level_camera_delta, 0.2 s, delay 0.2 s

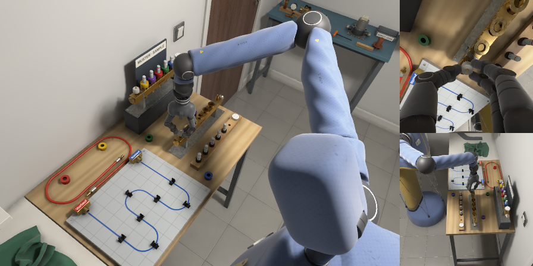R 8 984 877, 1 100 0, 100 -1 -2, 16, tips 0 -21 176, 15 18 178, -15 16 178. Camera 1118, 7 75 66, 100 -9 0

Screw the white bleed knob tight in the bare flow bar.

R498500503500589500485t500518492i500484494m500485494
